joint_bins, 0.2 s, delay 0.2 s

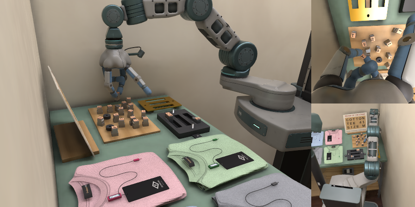R joints 56 -61 42 62 1 77 -53, 636 -99 78, -2 -1 -100, 54 84 -1, 12, tips 0 -16 157, 126 0 136, 0 16 157, 23 0 98. Torso joints 543. Base. Camera 650 702 353, -18 -91 -37, -98 19 2

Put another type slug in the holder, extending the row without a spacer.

137 104 114 150 127 123 64 0 128 128 128 128 128 128 128 128 128 128 128 128 128 128 128 128
